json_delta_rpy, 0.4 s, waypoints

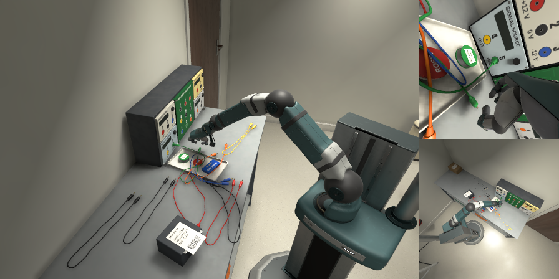R 87 -704 41, -35 -22 -91, 53 -85 0, 11, tips 17 28 106, 18 65 108, 7 43 74. Base. Camera 789 153 857, -55 -60 -58, -74 67 0

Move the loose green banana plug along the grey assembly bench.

{"arm": {"position": {"x": -5.7, "y": -1.7, "z": -44.5}, "rotation": {"roll": 0.9, "pitch": -1.4, "yaw": -2.1}, "thumb": {"thumb_x": -0.1, "thumb_y": -0.4, "thumb_z": 0.0}, "index": {"index_x": 0.0, "index_y": -0.2, "index_z": -0.1}, "middle": {"middle_x": 0.0, "middle_y": 0.3, "middle_z": -0.7}}}
